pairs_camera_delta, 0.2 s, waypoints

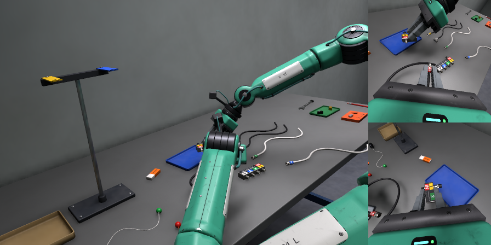R 78 71 1015, -63 77 12, -20 -31 93, 24. L 131 112 871, 21 26 94, 98 -2 -21, 10. Camera 1351, -9 -94 -33

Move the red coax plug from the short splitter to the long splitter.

R: position x=-18 y=+1 z=+24 rotation rx=+0.3 ry=+3.3 rz=+1.1 grip=-23 | L: position x=-8 y=+2 z=+5 rotation rx=+1.1 ry=+8.6 rz=+2.6 grip=-10
